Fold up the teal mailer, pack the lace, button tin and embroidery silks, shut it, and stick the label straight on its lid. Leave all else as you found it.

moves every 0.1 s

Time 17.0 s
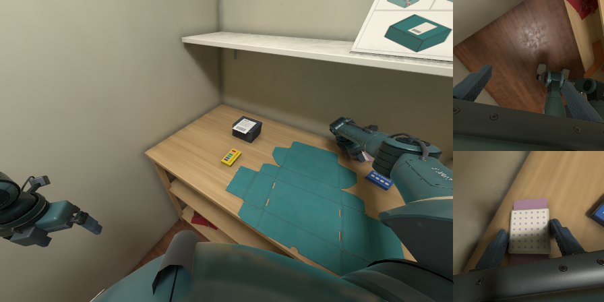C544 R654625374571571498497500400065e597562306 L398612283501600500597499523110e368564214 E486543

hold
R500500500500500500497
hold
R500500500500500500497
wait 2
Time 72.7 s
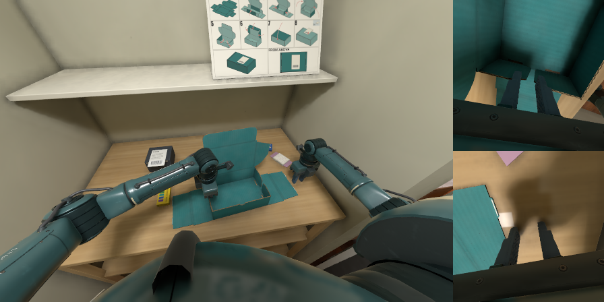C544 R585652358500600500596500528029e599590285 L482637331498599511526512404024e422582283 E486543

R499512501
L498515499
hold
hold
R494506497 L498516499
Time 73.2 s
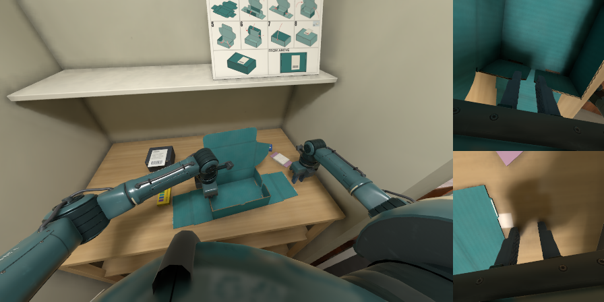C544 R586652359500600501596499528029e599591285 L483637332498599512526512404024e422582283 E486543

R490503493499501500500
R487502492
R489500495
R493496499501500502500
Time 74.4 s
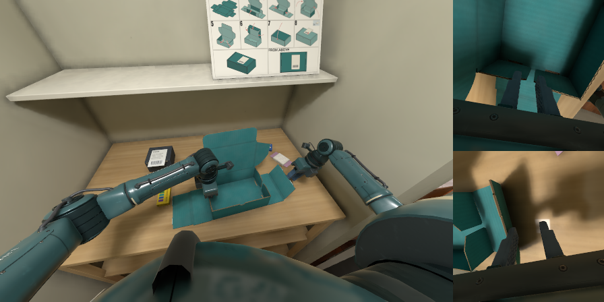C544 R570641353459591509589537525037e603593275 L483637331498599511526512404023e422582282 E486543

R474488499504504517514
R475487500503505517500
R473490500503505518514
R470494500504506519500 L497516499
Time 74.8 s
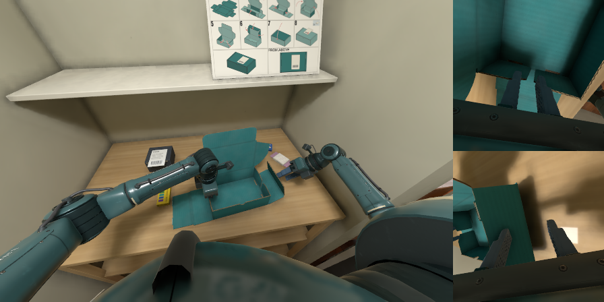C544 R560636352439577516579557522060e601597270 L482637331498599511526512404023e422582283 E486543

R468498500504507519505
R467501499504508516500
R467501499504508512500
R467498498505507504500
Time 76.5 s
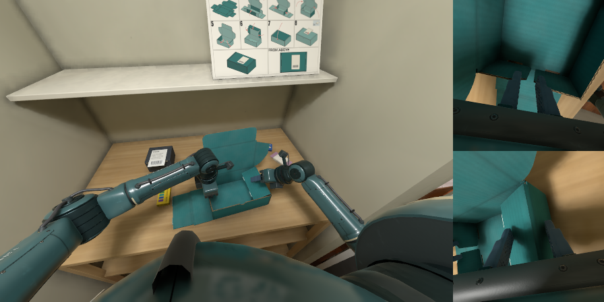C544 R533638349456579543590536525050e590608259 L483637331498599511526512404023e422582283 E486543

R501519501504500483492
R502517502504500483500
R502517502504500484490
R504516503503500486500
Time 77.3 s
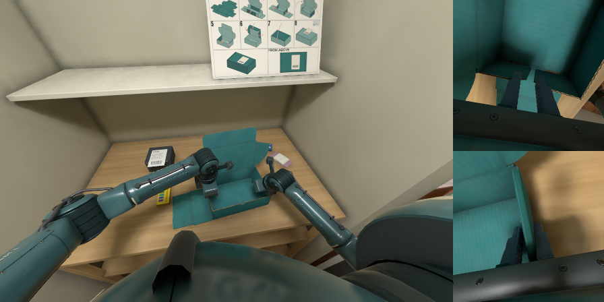C544 R536647350486584552596500527018e586610260 L483637331498599511526512404023e422582283 E486543

R505503503499500500491
R503502502500500500494
R502501502500500500494
R501501502500500500495
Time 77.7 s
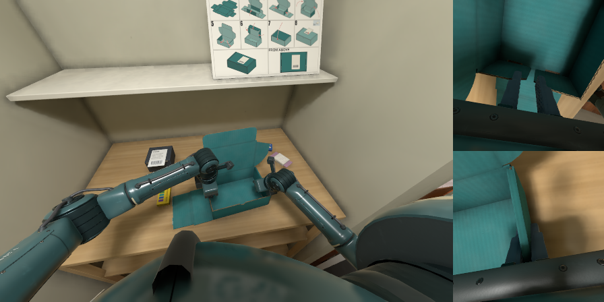C544 R537647350486585551596500527009e587609260 L483637331498599511526512404023e422582283 E486543

hold
hold
hold
hold
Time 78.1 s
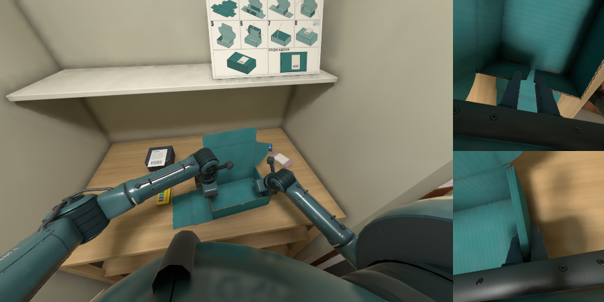C544 R537647350486585551596499527008e587609260 L483637331498599511526512404023e422582283 E486543

hold
R501501502499500501508
hold
hold
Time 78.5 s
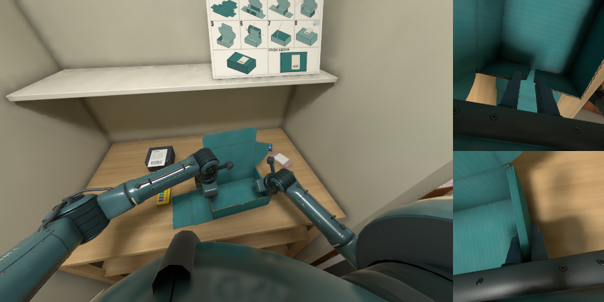C544 R537647350486585551596500527009e587609260 L483637331498599511526512404023e422582283 E486543

R501503502
R501505502
R501508502
R501511502
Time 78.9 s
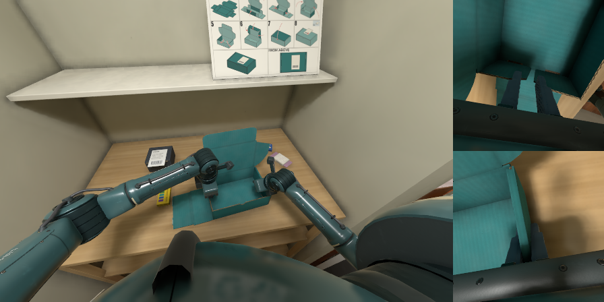C544 R537648350486585551596500527009e587609260 L483637332498599512526512404023e422582283 E486543

R501515501499500500508
R501517501
R501517501
hold
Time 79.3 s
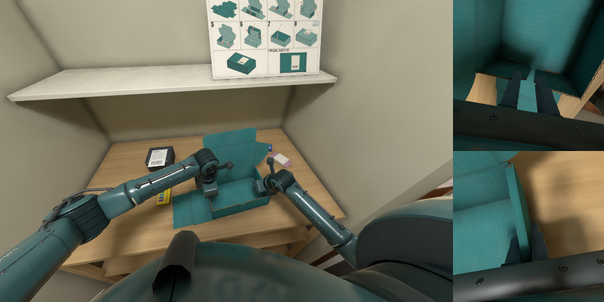C544 R537649350486585551596499527009e587610261 L483637332498599512526512404023e422582283 E486543

hold
R501514502500500501500
hold
hold
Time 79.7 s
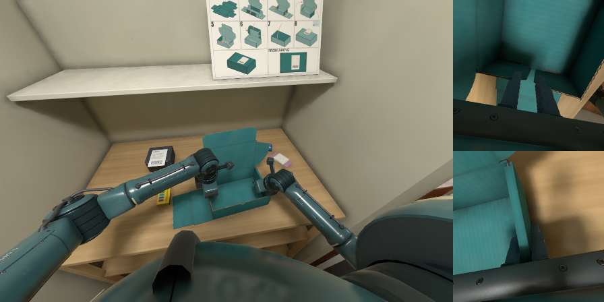C544 R537649350486585551596500527009e586610261 L483637332498599512526512404023e422582283 E486543

L497499497495499500500
L495482494495496500506
L491476487501485498500
L483479480508473498500
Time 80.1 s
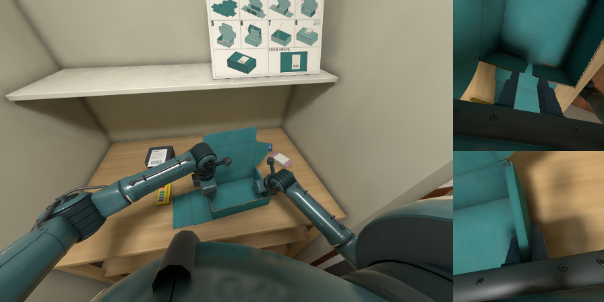C544 R537649350486585551596500527009e587610260 L480630328498600510535510407029e419581282 E486543

L475488478509467498500
L470494481507465498500
L465502487502465497500
L460510491498464496500
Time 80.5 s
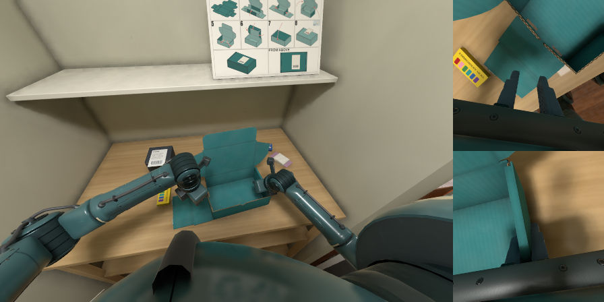C544 R537649350486585551596500527009e587610260 L468627320494598517575516436029e407586273 E486543

L457514494495464495500e477507476
L457515495495464495500e478505476
L457515496495464495500
L457515496495465495500
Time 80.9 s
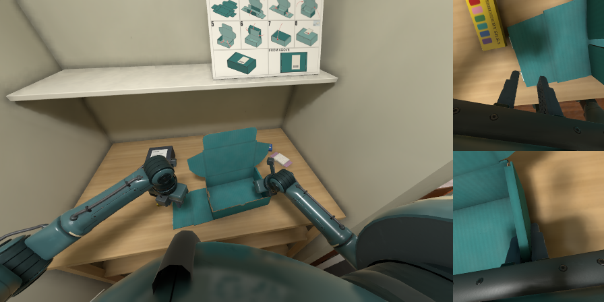C544 R537649350486585551596500527009e587610260 L450633317495600507598506483029e398589262 E486543

L457515496495465495500
L461516496495467496500
L476523498497479497500
L492530501
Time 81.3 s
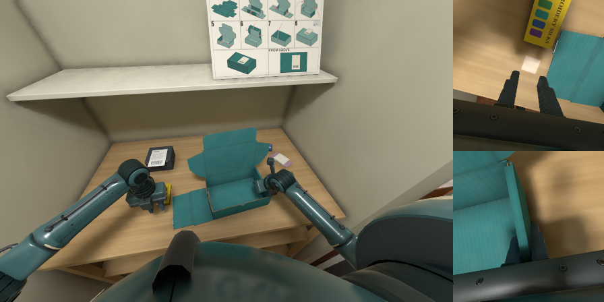C544 R538649350486585551596500527009e587610260 L434640315500600500596500527029e393591253 E486543

L502531502
L505529502
L503524502
L501519501
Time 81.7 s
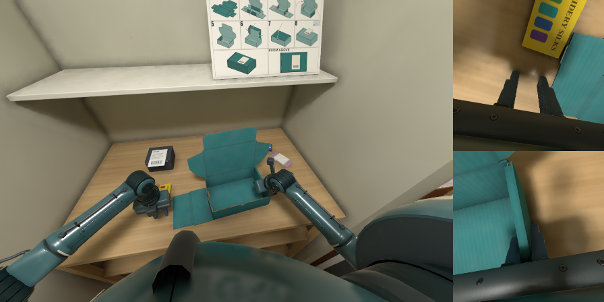C544 R537649350486585551596500527009e587610260 L435652315500600500596500527029e396594251 E486543

L500511502
hold
hold
R501514502 L507504504
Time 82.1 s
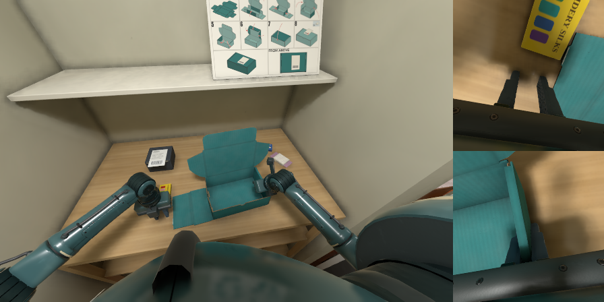C544 R537649350486585551596500527009e587610260 L435653315501600500596499527029e396595252 E486543

R501515502 L514502507
L517502508
L514501506
L508496504502500500500
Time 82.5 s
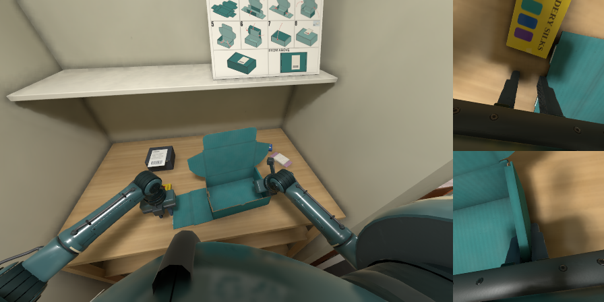C544 R537649350486585551596500527009e587610260 L439653317500600500596500527028e399595254 E486543

L507490503504500498500
L509484503507500493500
L512482504509500487500
L517484506511500485500e487499483
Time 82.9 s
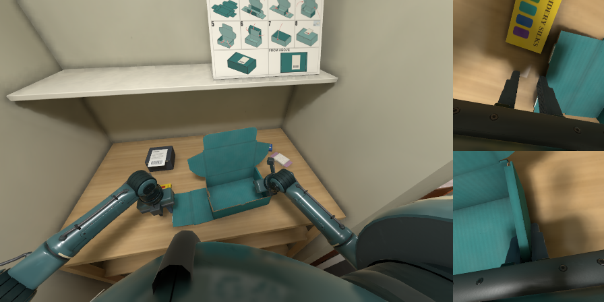C544 R538649350486585550596500527009e587609260 L441647317508599508596490528028e396595250 E486543

L522487507512500484500
L528490510512499484500
L531493512513498485509
L531493512513497486500
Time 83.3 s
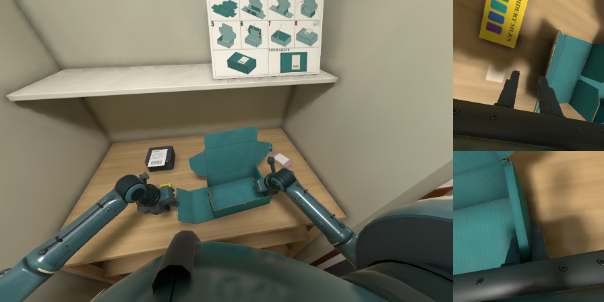C544 R538649351486585550596499527009e587609261 L449642320527593526591466526029e393596244 E486543

L525488512513496487520
L522487513513496487500
L524490514513496486515
L525494515513494486500
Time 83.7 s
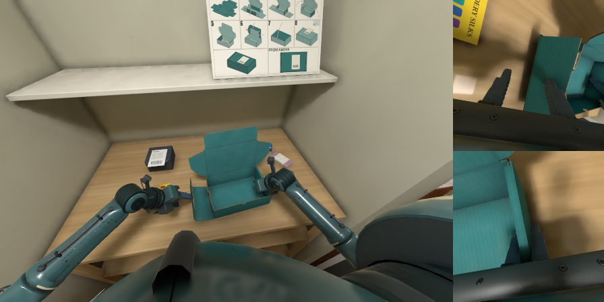C544 R538649351487585551596499527009e587609261 L459637325542579544580445522058e395600238 E486543

L528498516513493487504
L529501516512493489500
L529502516510493493500
L529499515506493499500
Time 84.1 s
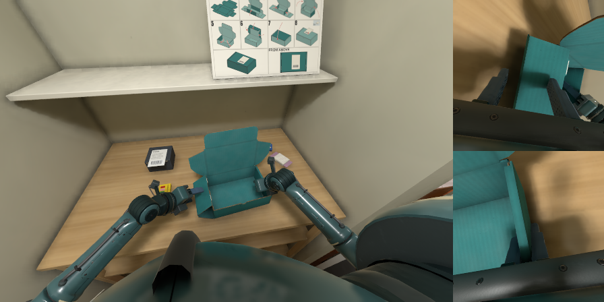C544 R539649351487585551596499527009e587609261 L471636331548563561568429519062e405607234 E486543

L527495513504495504500
L516496508502497505500
hold
hold
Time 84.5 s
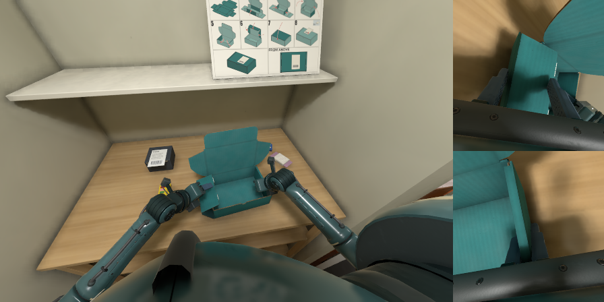C544 R538649351487585550596499527009e587609260 L478634334542562566571432519062e413611236 E486543

hold
hold
L501502502
L501503501
hold
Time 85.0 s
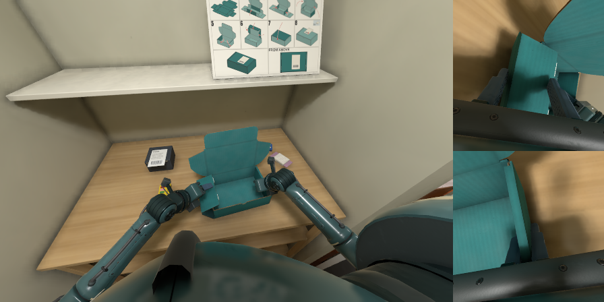C544 R538649351487585550596499527009e587609260 L478634334542562566570432519062e414611236 E486543

hold
hold
L512499505498499507493
L521498508497499515496
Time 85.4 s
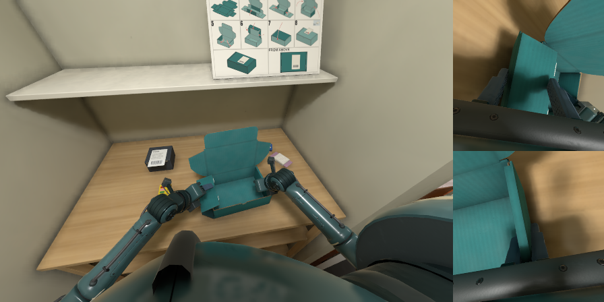C544 R539649351487585550596499527009e587609261 L480635334540565565573435520060e416612237 E486543

L520502508496499518500
L511510506495500518500
L504515503494500518496e515496521
L501517502494500518492e513495519
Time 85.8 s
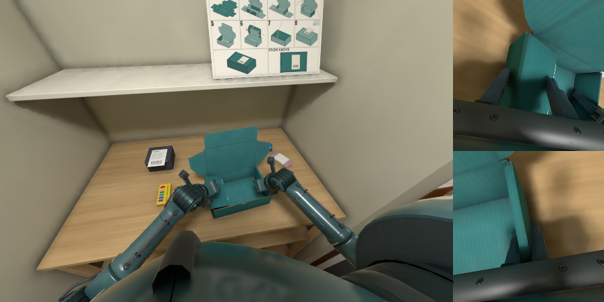C544 R538649351487585550596499527009e587609260 L485637336521577561587457524057e426611247 E486543

L499517501495500518500e514496516
L499517501495500517492e515496515
L498516501495500516500
L497516500495500515490
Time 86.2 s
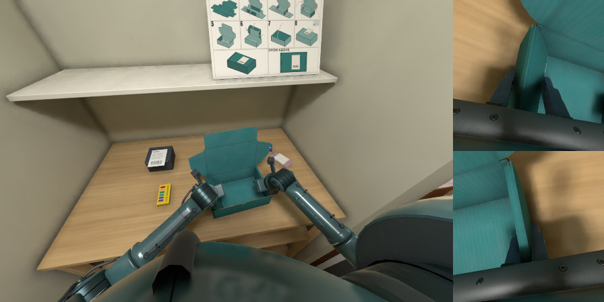C544 R538649351487585550596499527009e587609260 L485644336500583555595482526042e431610253 E486543

L495515500496500514489
L495512500496500512483
L494508500497499508500
L493506499498500503490
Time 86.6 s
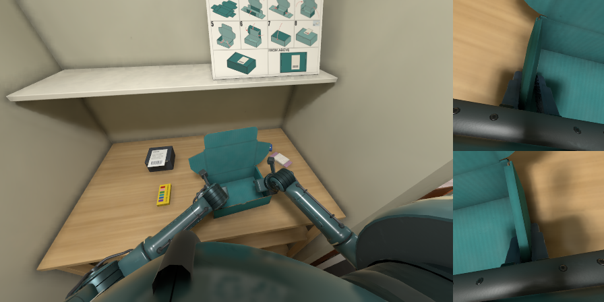C544 R538649351487585550596499527009e587609261 L483648335486585551596500527020e435609257 E486543

L494505500500500500490
L494505500500500501491
L496504500500500501494
L497504500500500501495
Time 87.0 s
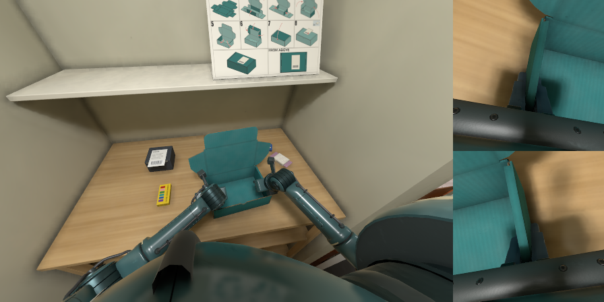C544 R538649351487585550596499527009e587609261 L481648335486585551596500527009e434609256 E486543

L497504501500500500495
hold
hold
hold
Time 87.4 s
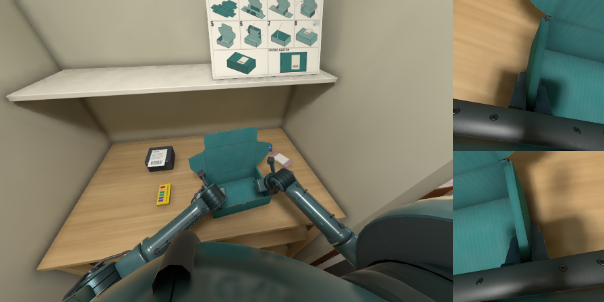C544 R538649351487585550596499527009e587609261 L481648335486585551596500527008e434609256 E486543

hold
hold
L497503501500500501508
L497504501
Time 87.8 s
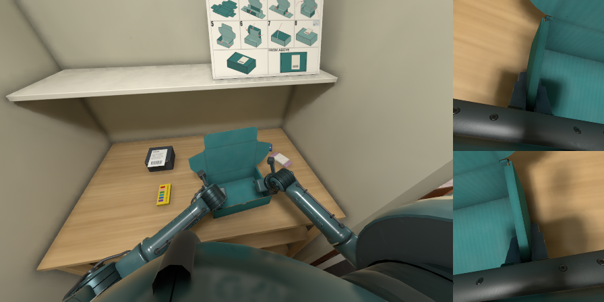C544 R538649351487585550596499527009e587609261 L481648335486585551596500526008e434609256 E486543

L497505501
L497507501
L497511501
L497514501
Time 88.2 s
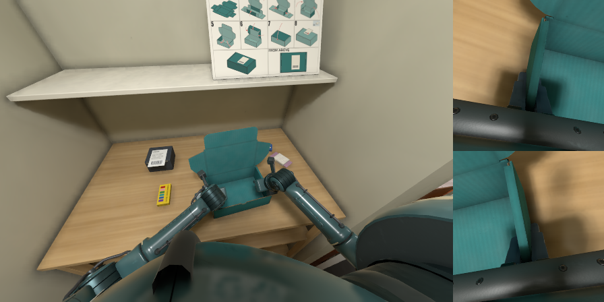C544 R538649351487585550596499527009e587609261 L481648335486585552596500526009e434609256 E486543

L497517501499500500508
L497519500
L497519500
L497517501
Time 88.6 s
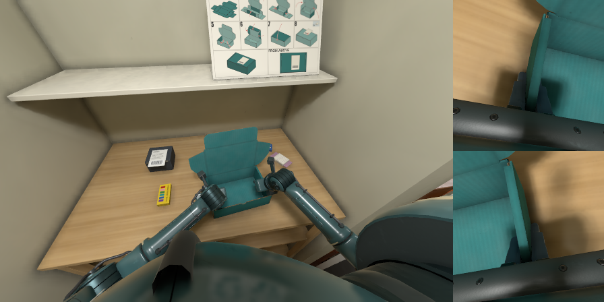C544 R538649351487585550596499527009e586609261 L482650335487586550596499527009e435609256 E486543

hold
hold
hold
hold
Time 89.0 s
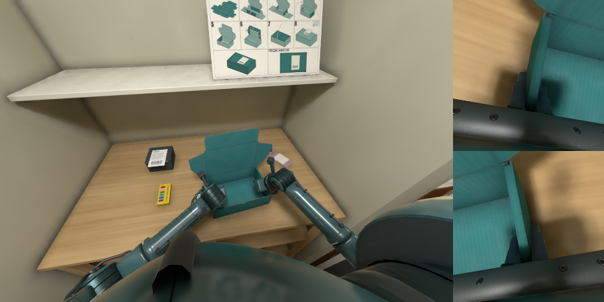C544 R538649351487585550596499527009e586609261 L482649335487586550596500527009e435609256 E486543

R498507499500500501517 L499508501501500501517
R500499500500500500525 L500501501500500500525
R500494501 L501496501
R500487502 L500489502e497497504
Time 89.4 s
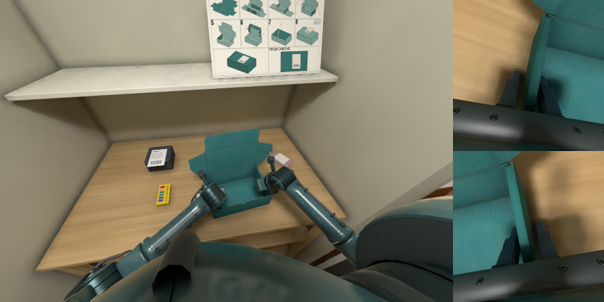C544 R539648350487586549596499527030e587609260 L482648334487587548596500527031e435609255 E486543

R500474501 L500474502
R500461501 L500461501
R500455501 L501455500
R503457502499499500540 L498457498
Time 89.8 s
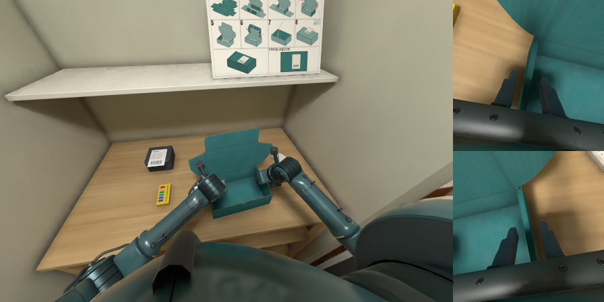C544 R538633350487585550596499527034e589607264 L482634334487586550596500526034e434607259 E486543

R517472511496496497540 L483470488498499500500
R533486520492493494540 L466484476496499499500e471502488
R544490525489489493540 L454492466495500499500
R548487527489486494535 L450492463496500499500
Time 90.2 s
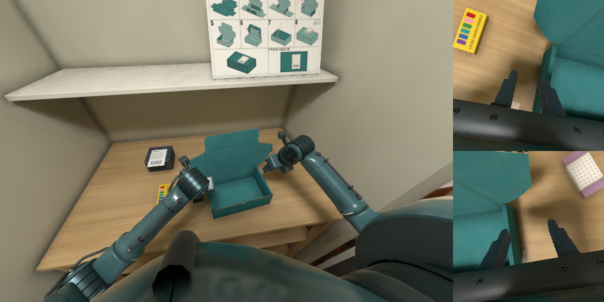C544 R550624357488591540593496536064e594600275 L470624325488588546596500527034e424607255 E486543

R546488533491485496500 L455493466496500499500
R542494540494486499500 L464495473496500500500
R535502547496488501500 L480498485
R529509551499490502500 L493500495
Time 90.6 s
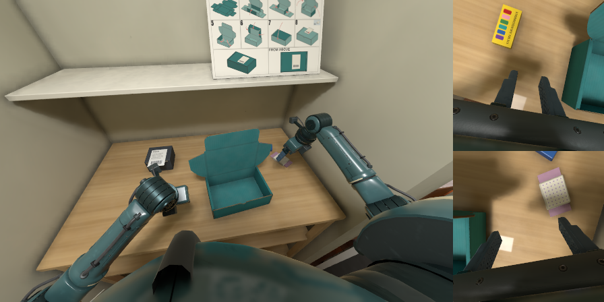C544 R569621373484595528584498555090e597589288 L455622314488590542596500526034e412607246 E486543

R522518549500491502500
R517526544501493502500
R509532529
R503535513
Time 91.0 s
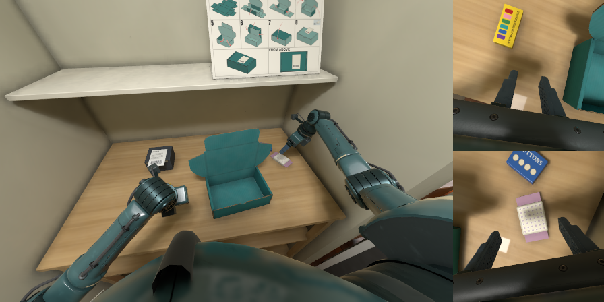C544 R577630391478594526578501562090e588583301 L455622314488590542596500527034e412607245 E486543

R499526503501500499500
R499511501
hold
hold
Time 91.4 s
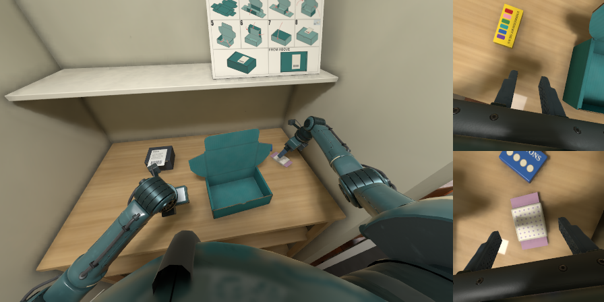C544 R577637392478594527578500562090e585583302 L455622314488590542596500527034e412607246 E486543

hold
hold
L499500500
L499499499
hold
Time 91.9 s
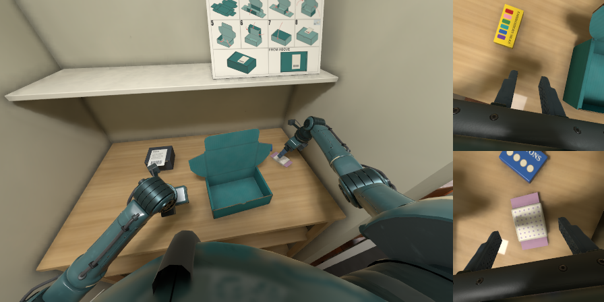C544 R577637392479594527578500562090e585584302 L455622314488590542596500527034e412607245 E486543

hold
hold
R496516504500499500500
R493532508
R493535507
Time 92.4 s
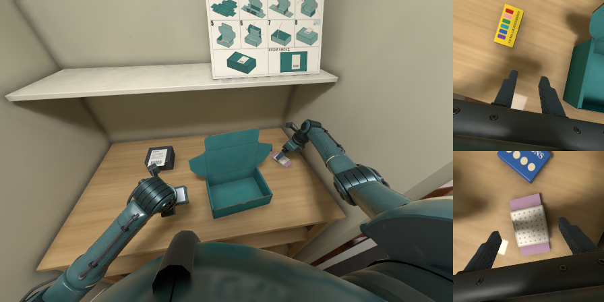C544 R575643393478594526578500563090e581583305 L454622314488590542596500527034e412607245 E486543

R497527504
R500515501
R500505500
hold
